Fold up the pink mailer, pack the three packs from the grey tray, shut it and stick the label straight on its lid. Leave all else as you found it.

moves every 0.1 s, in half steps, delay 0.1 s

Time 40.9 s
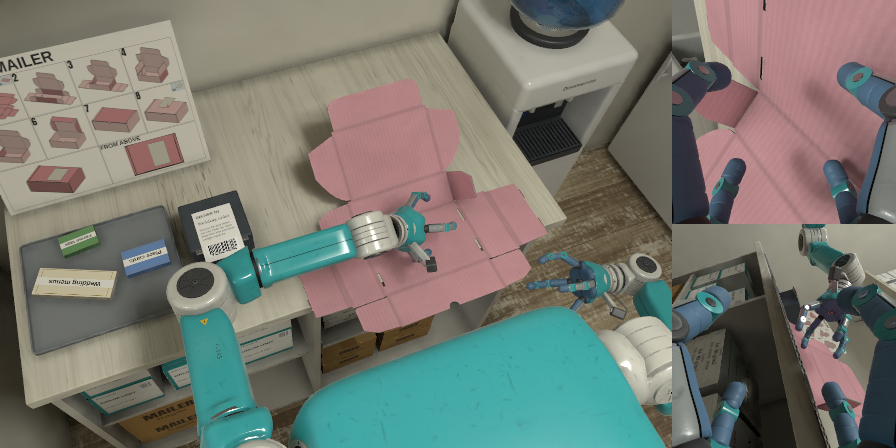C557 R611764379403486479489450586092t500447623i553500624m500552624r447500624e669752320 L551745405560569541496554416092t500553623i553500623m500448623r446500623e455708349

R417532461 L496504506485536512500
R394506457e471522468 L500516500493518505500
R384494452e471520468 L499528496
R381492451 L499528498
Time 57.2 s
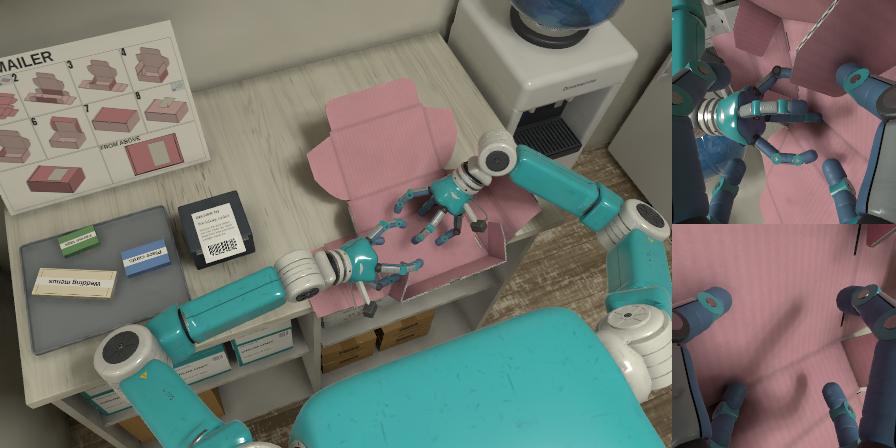C557 R549747408444579476420457542092t500448623i553500624m500553623r448500623e642725391 L538737383582538542494579439091t500552624i553500623m500447623r447500623e430724327

Rr484500498 L519510495t500500499
L470482500
L432466496
L419476479t500501500e430442451
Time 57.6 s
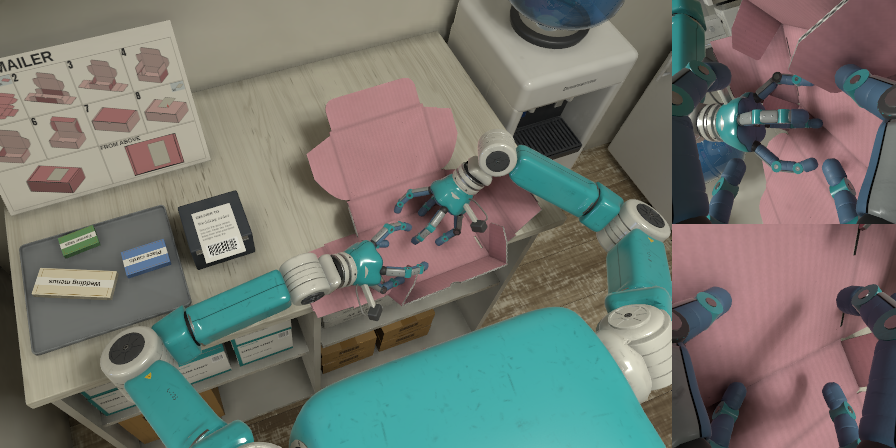C557 R549747408444579476420457542092t500447623i553500624m500553623r448500623e642725391 L533735382582538542495579439091t500552623i553500623m500447623r447500623e427721324

L424496462506502500500
L430516449515502501500
Rt500490500r483500498 L437534440528504500500
L446550437545506500500
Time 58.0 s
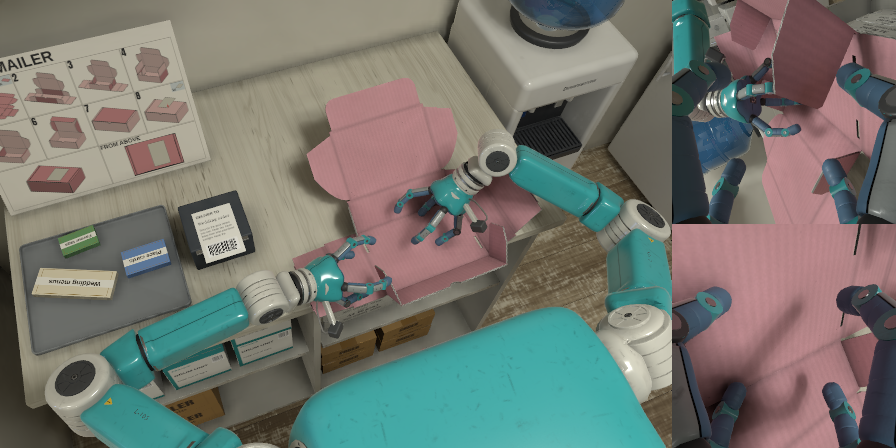C557 R549747408444579476421457542092t500447623i553500624m500553623r448500623e642725391 L518737371583533545494586449092t500552623i553500623m500447623r447500623e414716307

L455556442552506502500
L459552453550506503500
L461536481539504502500
L463516520
